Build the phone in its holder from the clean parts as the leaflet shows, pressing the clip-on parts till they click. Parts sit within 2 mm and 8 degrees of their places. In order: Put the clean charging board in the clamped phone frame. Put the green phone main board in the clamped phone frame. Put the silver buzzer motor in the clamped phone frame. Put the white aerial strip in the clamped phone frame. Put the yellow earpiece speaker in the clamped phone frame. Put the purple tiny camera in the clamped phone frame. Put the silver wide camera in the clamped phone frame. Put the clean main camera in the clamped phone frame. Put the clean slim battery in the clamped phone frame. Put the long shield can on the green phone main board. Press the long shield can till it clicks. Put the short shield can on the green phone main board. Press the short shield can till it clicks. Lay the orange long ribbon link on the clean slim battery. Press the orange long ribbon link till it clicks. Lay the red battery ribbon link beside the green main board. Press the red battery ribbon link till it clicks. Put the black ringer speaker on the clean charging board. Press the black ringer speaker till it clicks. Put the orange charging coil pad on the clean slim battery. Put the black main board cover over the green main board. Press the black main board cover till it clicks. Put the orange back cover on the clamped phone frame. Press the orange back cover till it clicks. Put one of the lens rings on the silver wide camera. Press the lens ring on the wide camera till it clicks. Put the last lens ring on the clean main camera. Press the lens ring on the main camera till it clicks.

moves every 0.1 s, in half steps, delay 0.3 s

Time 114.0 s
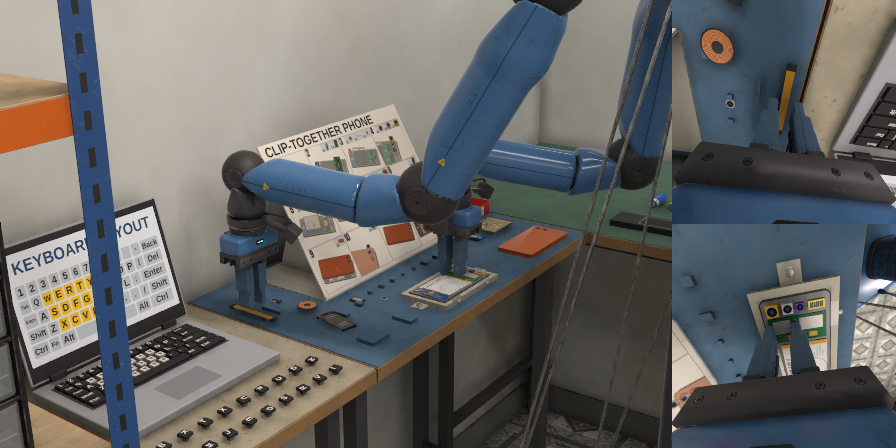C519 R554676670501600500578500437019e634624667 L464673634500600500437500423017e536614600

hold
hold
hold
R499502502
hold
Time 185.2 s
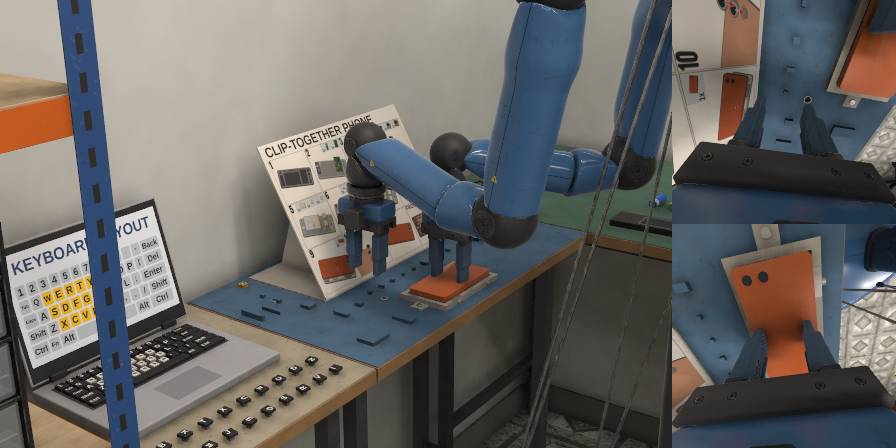C519 R552675660500600500578500437044e631624666 L514668656500600500578500437044e564623595

R501496498
hold
hold
hold
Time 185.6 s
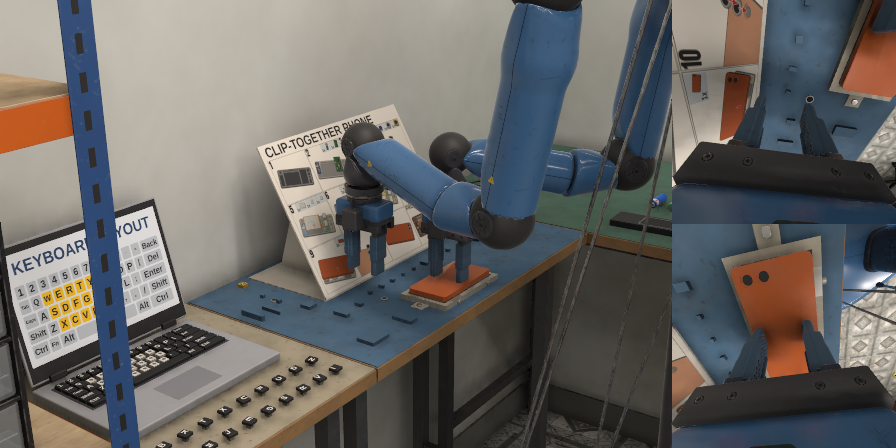C519 R552674660500600500578500437044e631624666 L514668656500600500578500437044e564623595

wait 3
R501500498
R502500496
hold
hold
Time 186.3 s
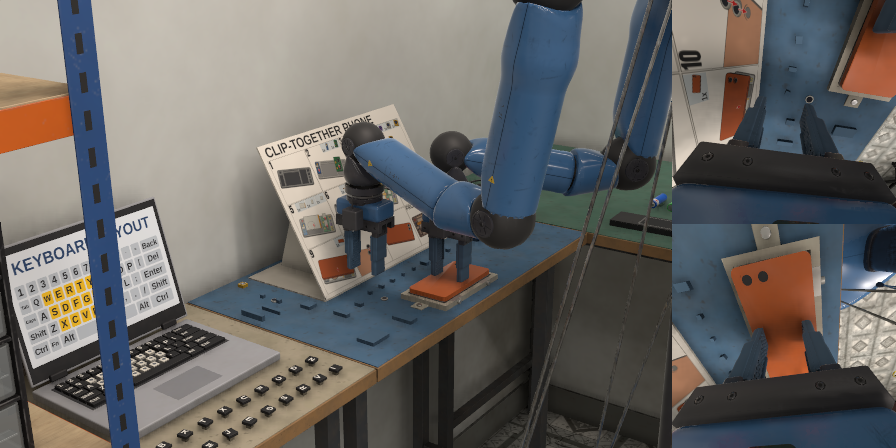C519 R552674660500600500578500437044e631624666 L514668656500600500578500437044e564623595

hold
R509498510
R519496523
R529498536
R536500543
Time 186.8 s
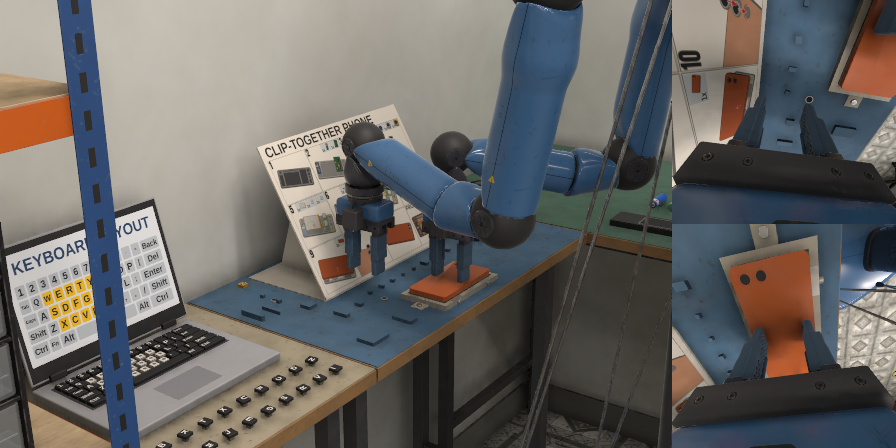C519 R552674660500600500578500437044e632624666 L514668656500600500578500437044e564623595

R532502537
R522504526
R512504514
R504506506
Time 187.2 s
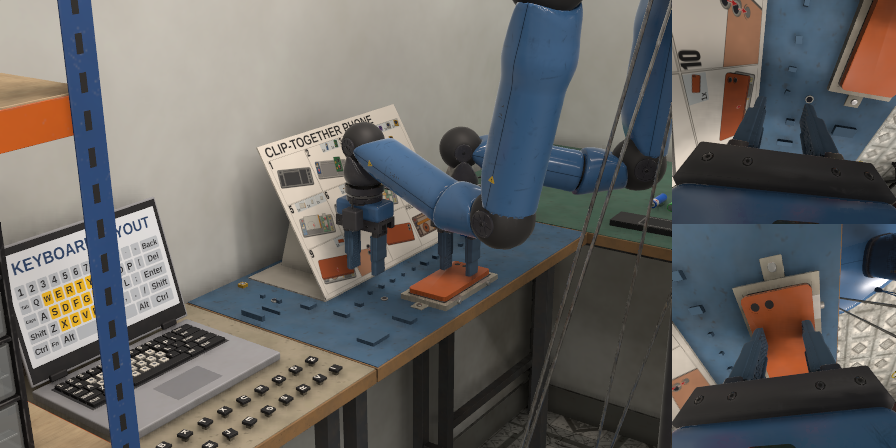C519 R558673667500600500578500437044e637624667 L514668656500600500578500437044e564623595

R499506502
R500504500
hold
hold
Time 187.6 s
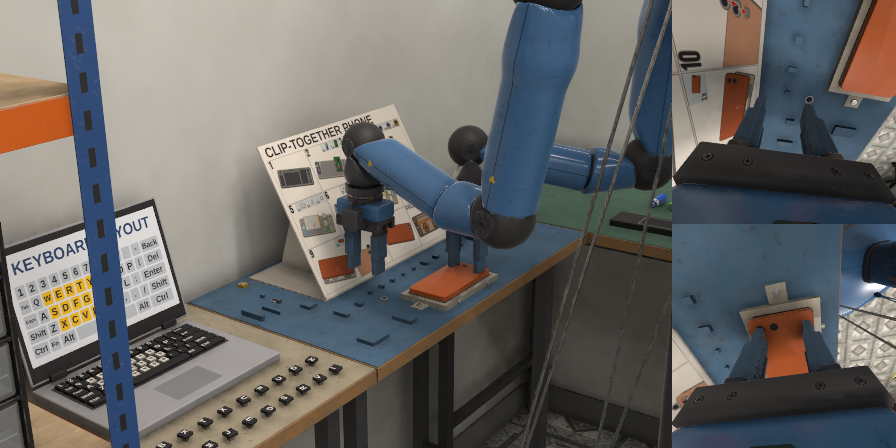C519 R561674671500600500578500437044e641625667 L514668656500600500578500437044e564623595

R501506498
hold
R503506497
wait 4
R503506497498502499500
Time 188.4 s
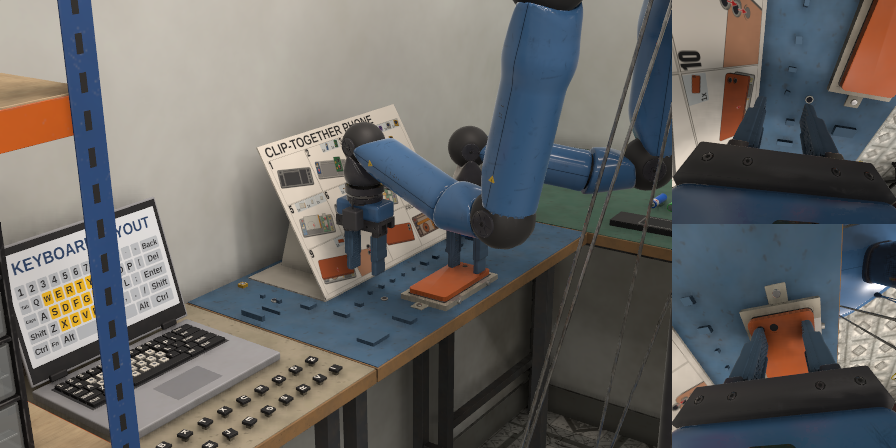C519 R561674671500600500578500437044e641625667 L514668656500600500578500437044e564623595

hold
R503506497500504500500
hold
R503506497
R503504497500502500500
hold
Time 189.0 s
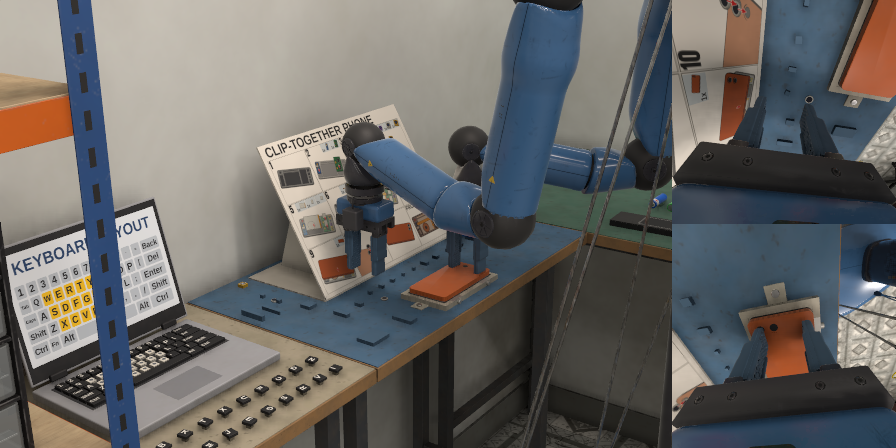C519 R561674670500600500576500436044e641625667 L514668656500600500578500437044e564623595

hold
hold
R501502498
R500498500
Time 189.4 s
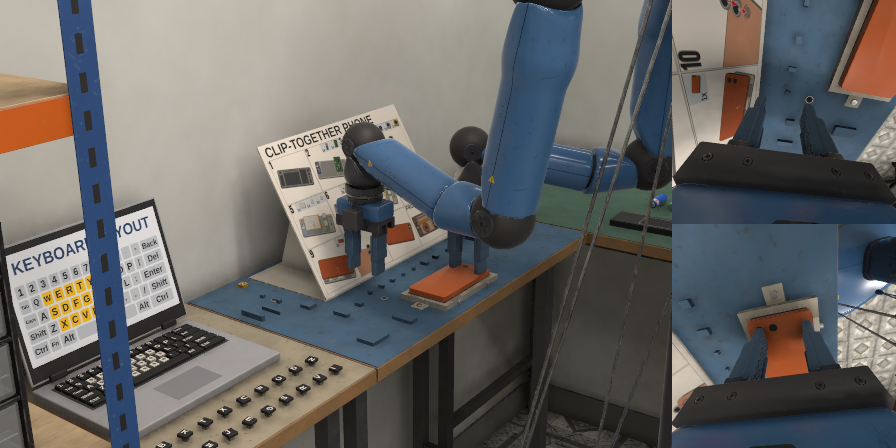C519 R562675670499600500576501435044e641625667 L514668656500600500578500437044e564623595

R500496500
R499494497
R491496490
R481498479
R469500465
R461500458
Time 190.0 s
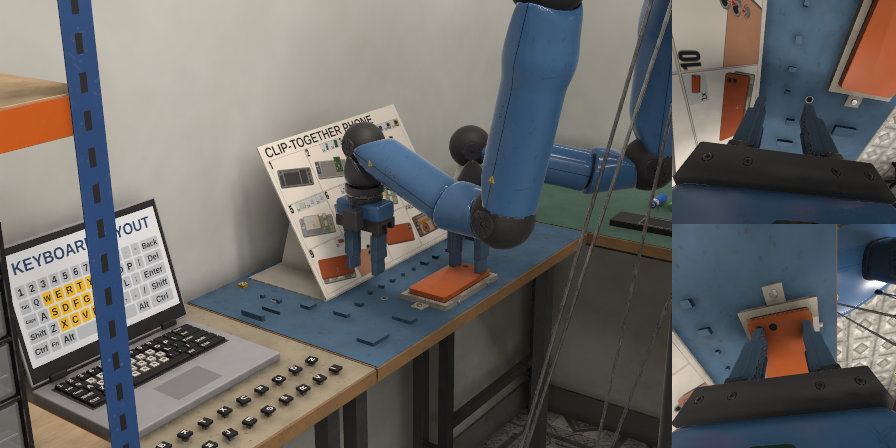C519 R561674670500600500576500435044e640625667 L514668656500600500578500437044e564623595

R466500462
R477500473 L500500500
R488502486
R497504497
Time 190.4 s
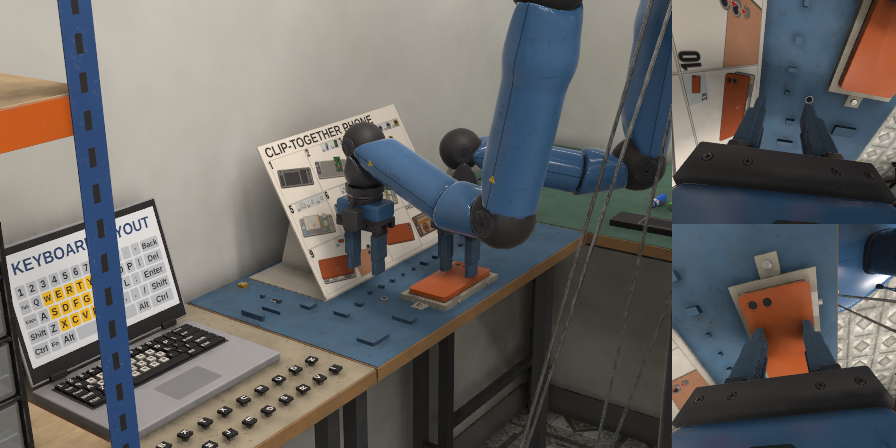C519 R554674662500600500576500435044e633624666 L514668656500600500578500437044e564623595

R502508501
R502512501
R502516501
R502520501
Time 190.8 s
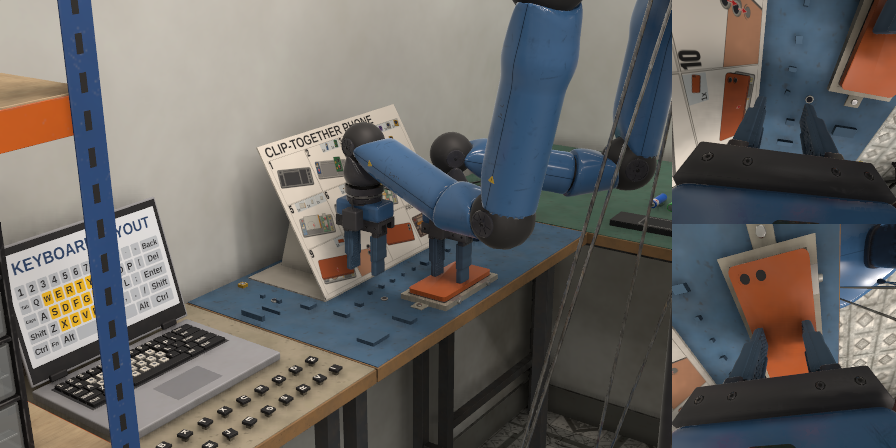C519 R552674660500600500576500435044e632624666 L514668656500600500578500437044e564623595

R502526501
R502528501
hold
hold
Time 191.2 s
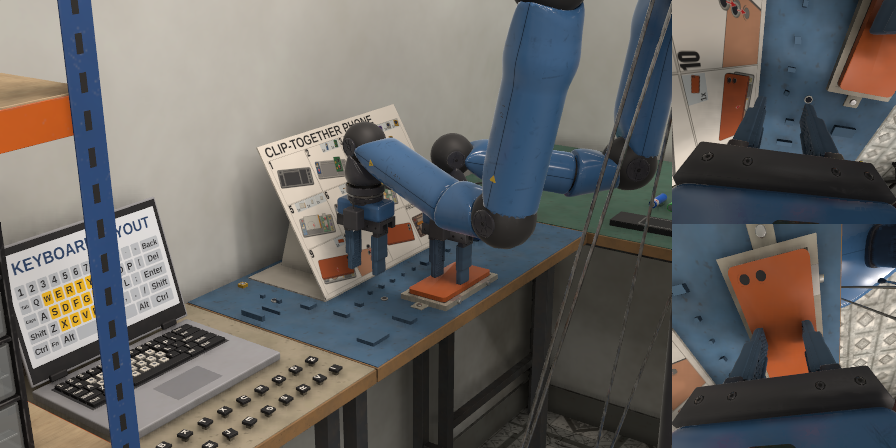C519 R552675660499600500576500435044e631624666 L514668656500600500578500437044e564623595

hold
R502514501
R502500501 L498500499498500499476
R502488501 L506502492
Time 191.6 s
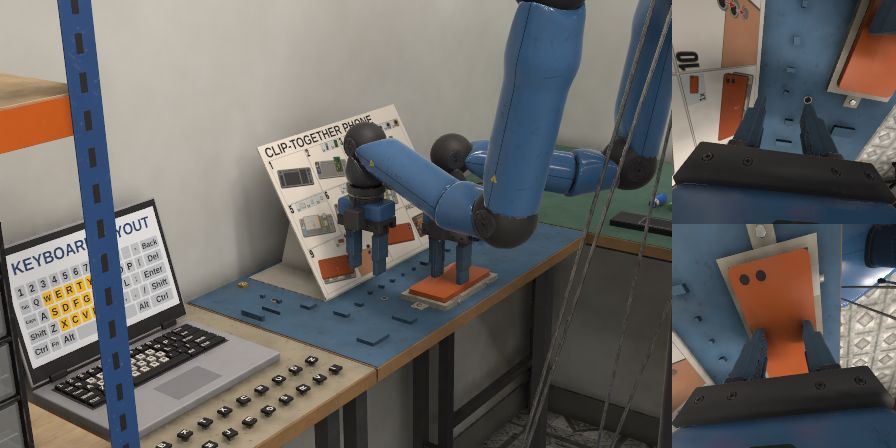C519 R552675660500600500576500435044e631624666 L514668656500600500578500437044e564623595

R504472502500500500540 L517506481
R512452507500500500540 L529516467
R527440518500500500540 L534524460
R551456538500500500540 L522528472
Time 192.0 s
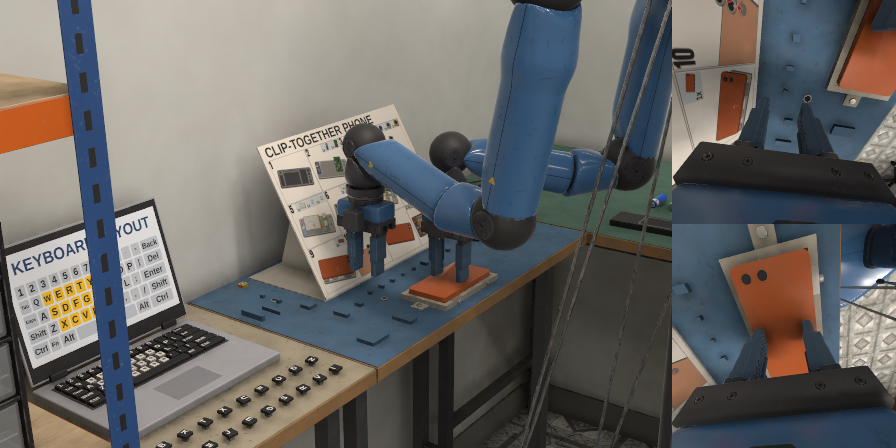C519 R552672660500600500576500435044e631624666 L515669654500600499578499437022e566624593

R572480560500500500540 L509528489
R583496571500500500537 L503518499
R585502572 L502506501
R586502570
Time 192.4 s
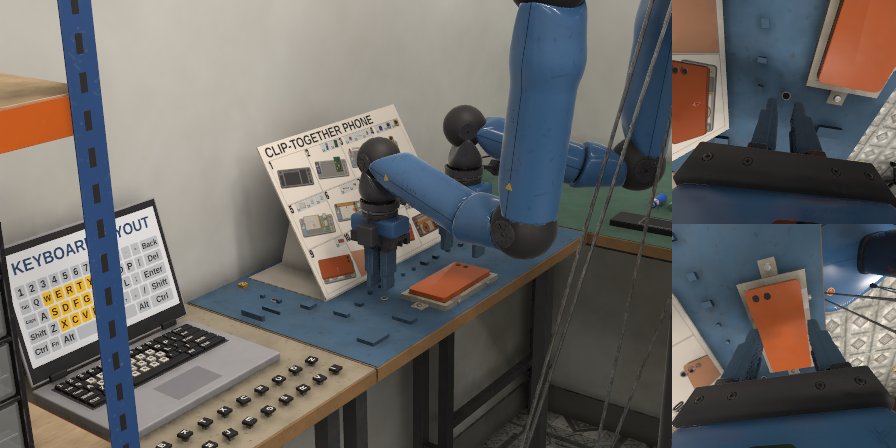C519 R563663668500600500576500435071e640625667 L520674648500600500578500437020e571624587

R586500568
R586500568
R585502567
R575506564
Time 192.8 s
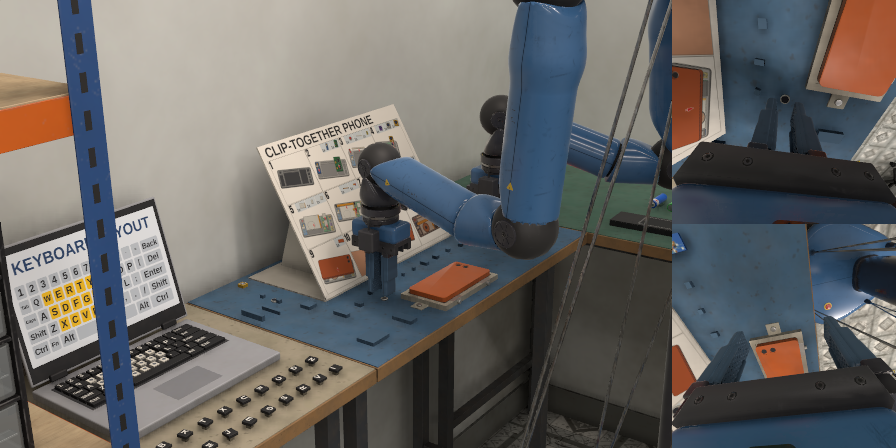C519 R581663684499600499576500435094e656623663 L520675648500600499578500437020e571624587

R566508555
R546514536
R522518520
R508512508
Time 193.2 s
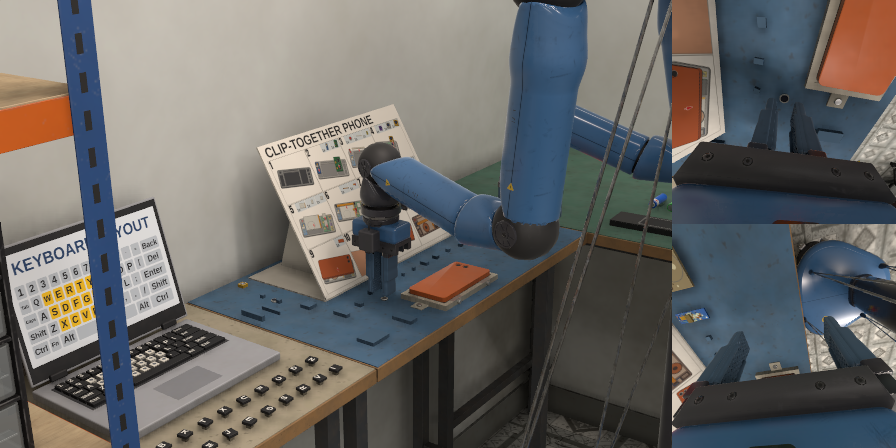C519 R598664697499600499576500435094e662621653 L520675648500600499578500437020e571624587

hold
hold
L500504500
L500508500
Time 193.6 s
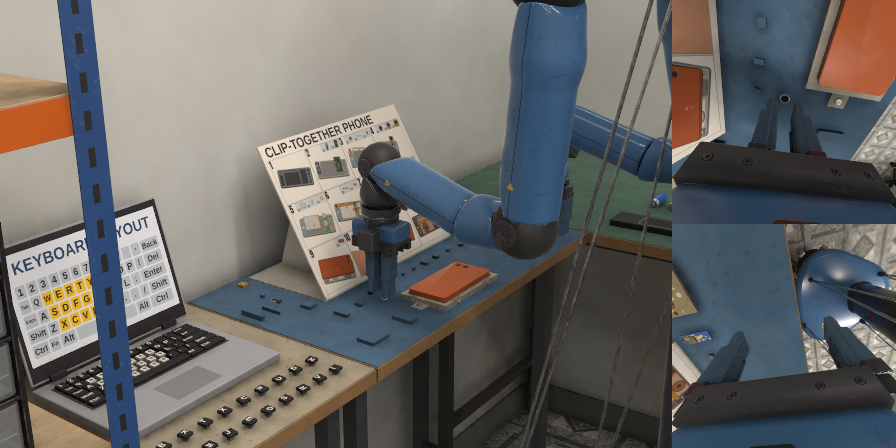C519 R600666700500600500576500435094e662621651 L520675648500600499578500437020e571624587

L498514499
L498518499
L500516500
L500510500502498501500
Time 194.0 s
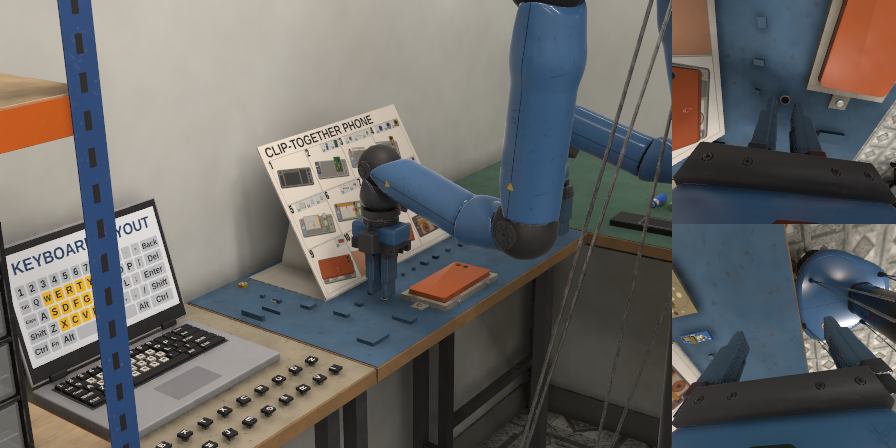C519 R600666700500600500576500435094e662621651 L520677648500600499578500437020e571624587

L501506498
hold
hold
hold
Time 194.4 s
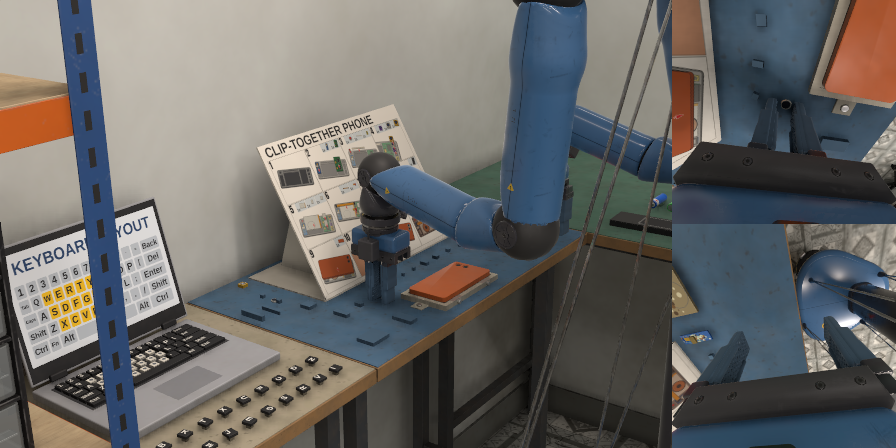C519 R600666700500600500576500435094e662621651 L520679648500600500578500438020e571624586

L500500500500500500490
hold
hold
hold
hold
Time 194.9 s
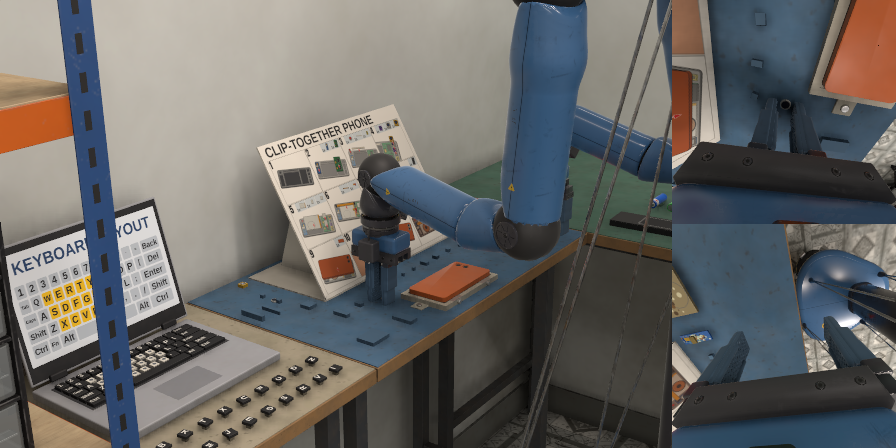C519 R600666700500600500576500435094e662621651 L520680648500600500578500438012e571624586

L500498500500500500497
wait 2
L500494500
L500482500
L507466505
L517448511
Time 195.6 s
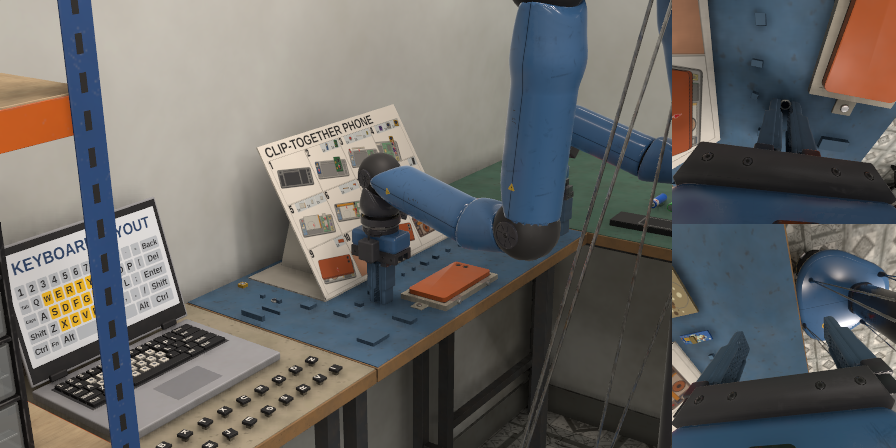C519 R600666700500600500576500435094e662621651 L520679648500600500578500438012e571624586

L538450522
L566470540
L583488551
L588496554
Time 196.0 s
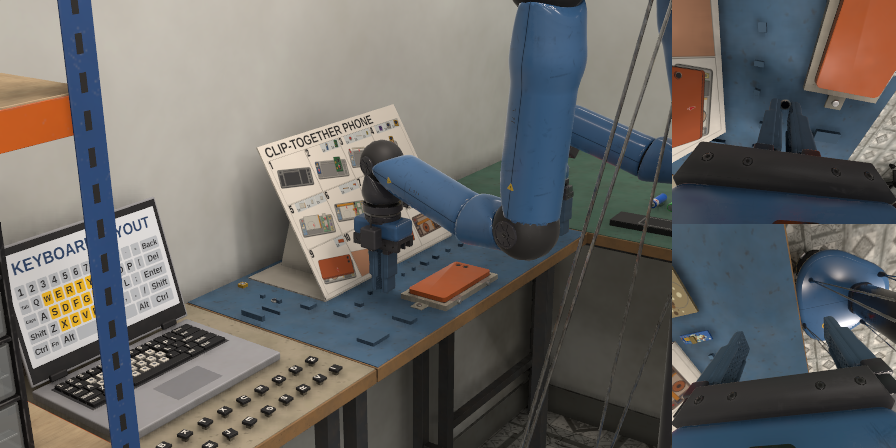C519 R600666700500600500576500435094e662621651 L523671650499600500578501438012e571624587

L590500555
R500500500 L590502555
L583506550
L574510546501502498500
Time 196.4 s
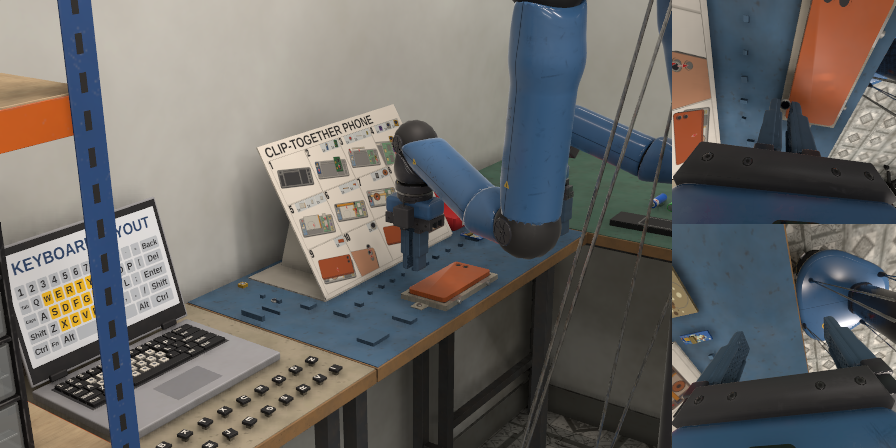C519 R600666700500600500576500435094e662621651 L538668659499600500578501437012e572624588

L553518533
L527524518
R500500500 L508522506
L500512500
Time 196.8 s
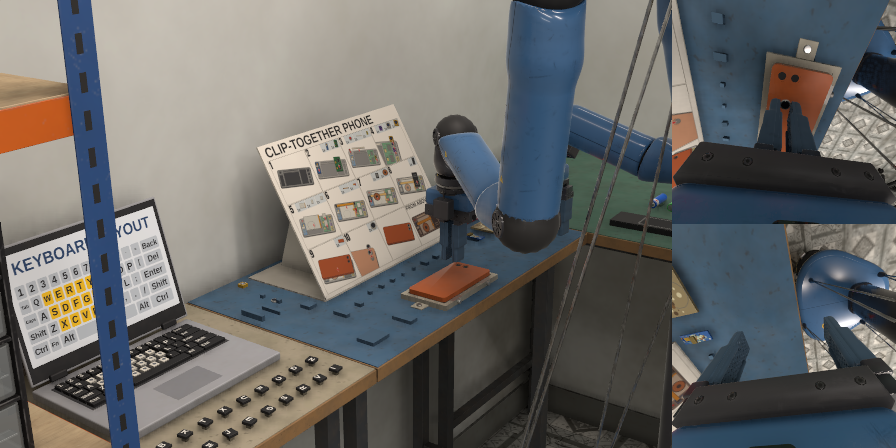C519 R600666700500600500576500435094e662621651 L558670671499600500577500437012e573624594

L499508497
hold
L500502500
hold
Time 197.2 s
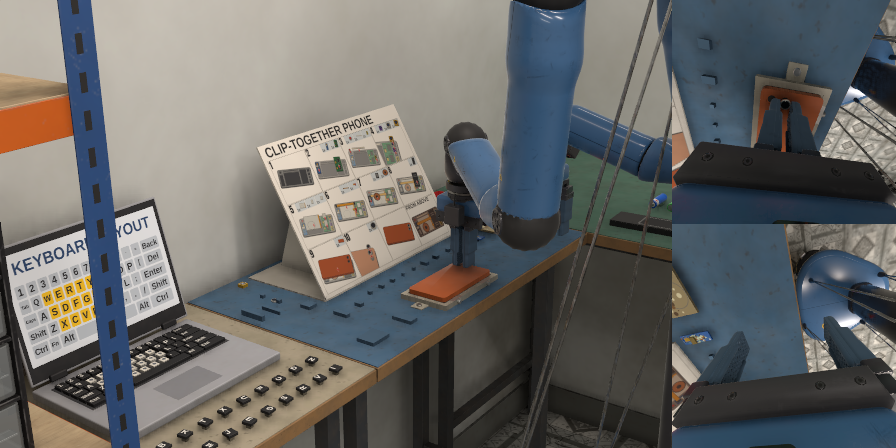C519 R600666700500600500576500435094e662621651 L560673673500600500578500437012e573624594

hold
L500500500
hold
hold
hold
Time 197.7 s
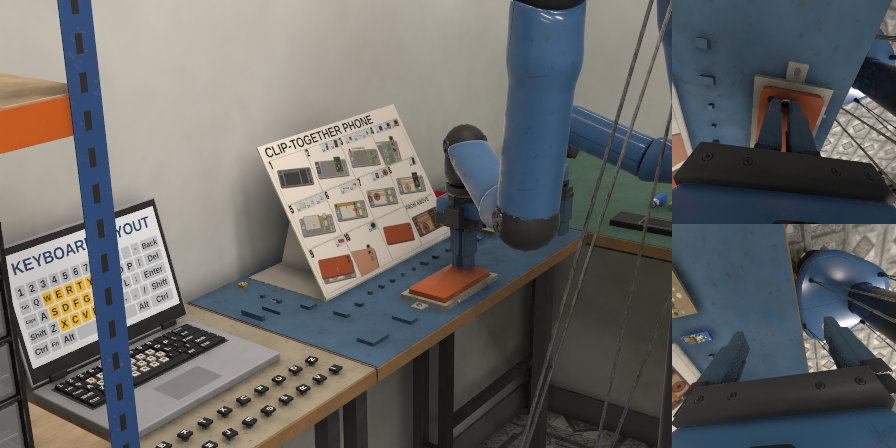C519 R600666700500600500576500435094e662621651 L560674673500600500577500437012e573624594

L499500502500498500500
L499502502
L500504500
hold
L500502500
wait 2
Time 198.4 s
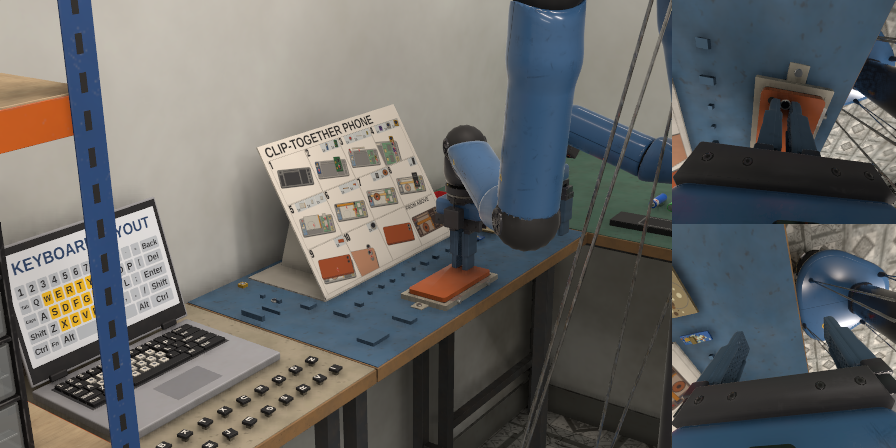C519 R600666700500600500576500435094e662621651 L560675673500600500578500438012e573624594

L500502500500500500505
hold
hold
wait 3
L500498500
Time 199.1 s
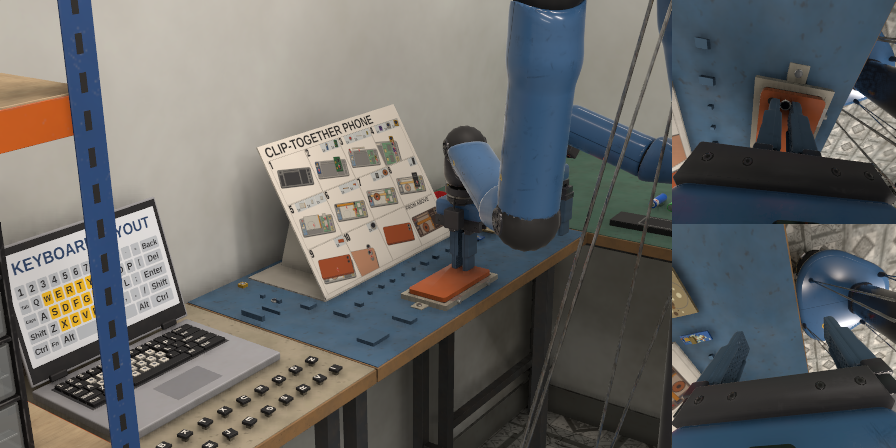C519 R601666700500600500576500435094e662621651 L560675673500600500578500437017e573624594

L500494500
L500490500
L500490500
L502494501500500500483
L503498503
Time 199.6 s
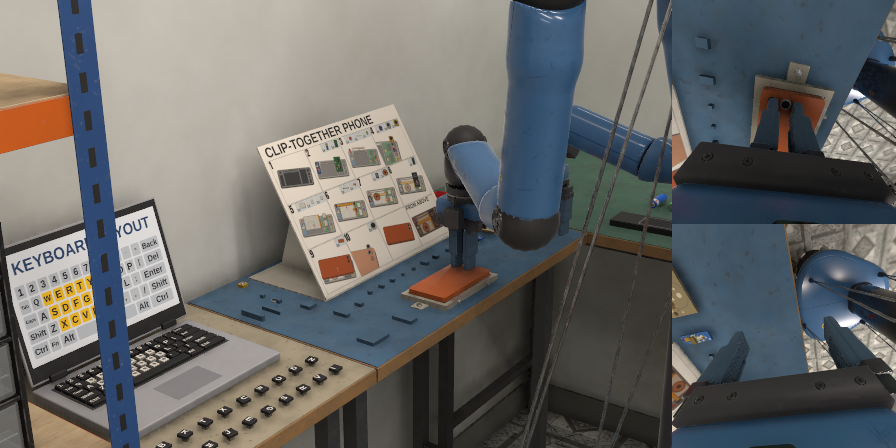C519 R600666700500600500576500435094e662621651 L560674673500600500578500437017e573624594

L505500504
L505500504
L504500506
L504500506
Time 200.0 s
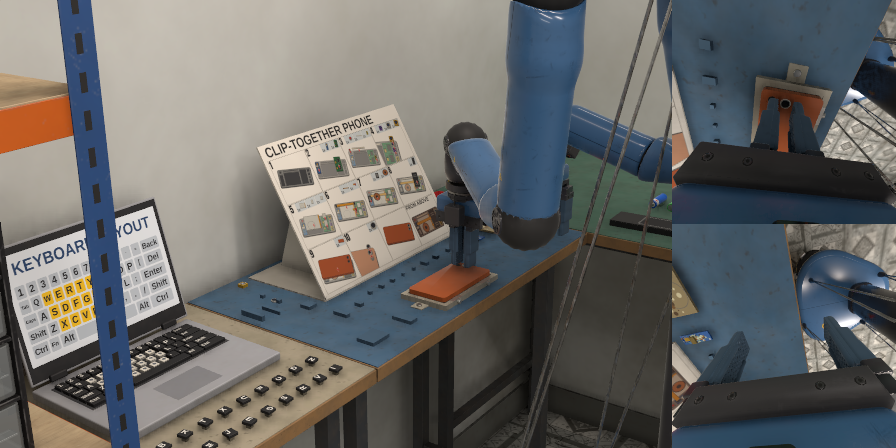C519 R600666700500600500576500435094e662621651 L560673673500600500578500437016e573624595

hold
L502504501
L502508501
L500510500
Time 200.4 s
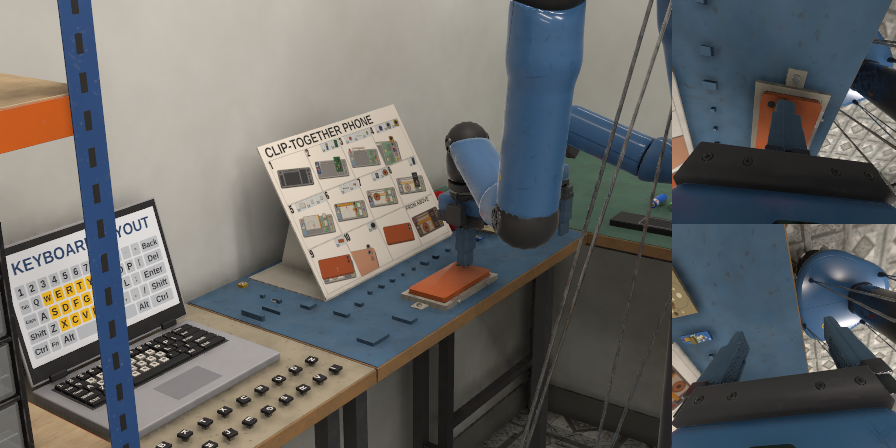C519 R600666700500600500576500435094e662621651 L561673674500600500578500437000e573624596

L500512500
L501516498
L501520498
L501526498
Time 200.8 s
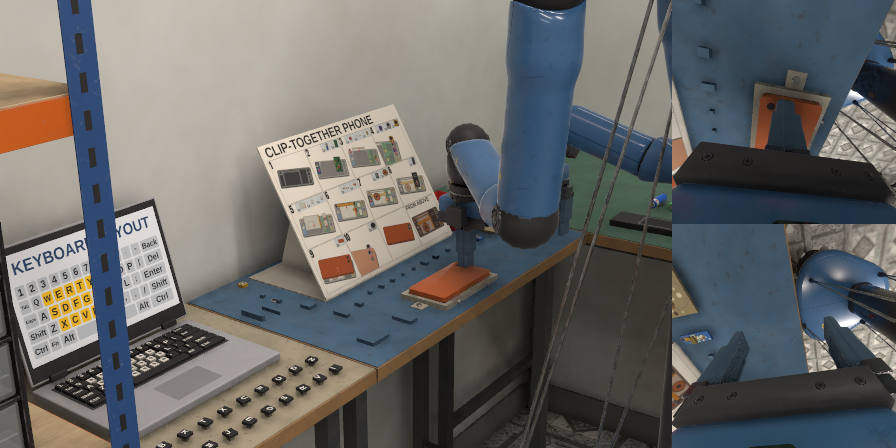C519 R601666700500600500576500435094e662621651 L561674674500600500578500437000e573624596

L501528498
hold
hold
L499514497
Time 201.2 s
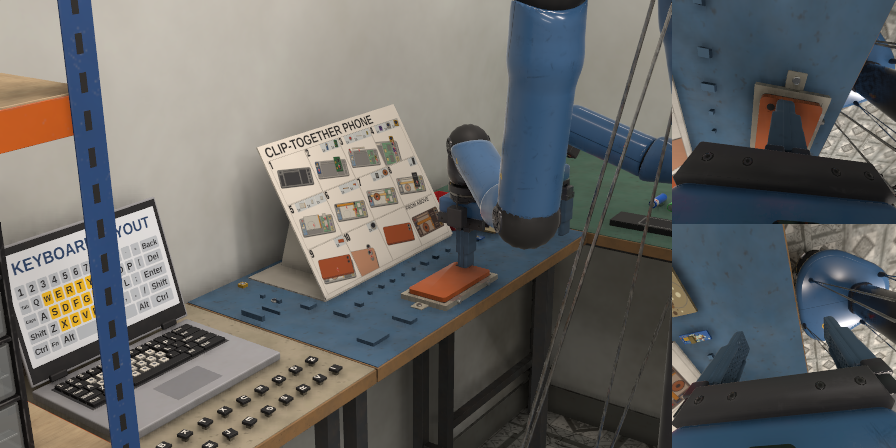C519 R601666699500600500576500435094e662621651 L561674674500600501578501438000e573623596

L499500497
L501486498
L495470496502496501520
L471464481506488500500
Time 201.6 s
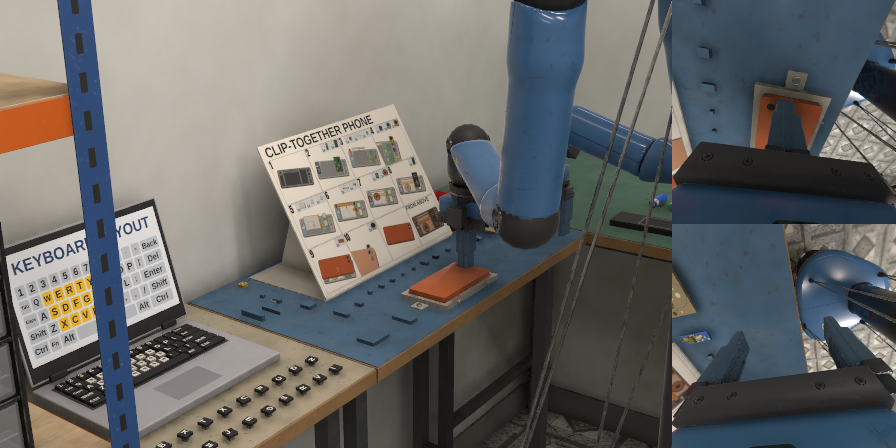C519 R601666700500600500576500435094e662621651 L561674674500600500578500437000e573624596

L441466465509478499500
L417480450511470500500
L403492442511464500500
L397498440513460499500
